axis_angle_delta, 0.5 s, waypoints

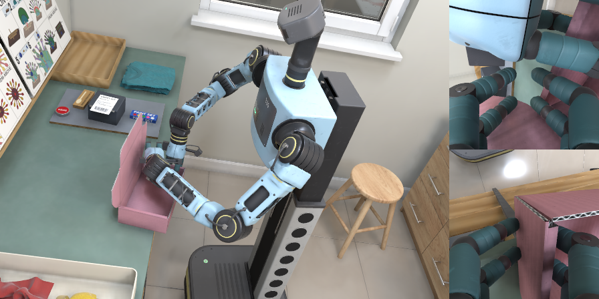R 353 -96 827, 9 30 -95, 28 91 31, 8, tips 19 -12 130, 19 12 129, -19 12 129, -19 -10 129. L 427 -124 899, 2 -86 -52, -1 52 -86, 15, tips 19 15 131, 19 -16 131, -19 -15 131, -19 15 131. Base. Camera 506 1050 1960, -21 -74 -64, -98 12 18

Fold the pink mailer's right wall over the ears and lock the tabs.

right position: 0.1 0.0 0.0; rotation: 0.84 -0.13 0.53 0.4; gripper: 1.0; thumb: 0.0 -0.1 0.0; index: 0.0 0.1 0.0; middle: 0.0 0.1 0.0; ring: 0.0 0.1 0.0
left position: 0.0 -0.1 0.7; rotation: -0.99 0.07 -0.12 0.2; gripper: 4.5; thumb: -0.1 2.6 0.2; index: 0.0 -0.3 0.0; middle: 0.0 -0.4 0.0; ring: 0.0 2.3 0.2
base: 0.1 0.0 0.0
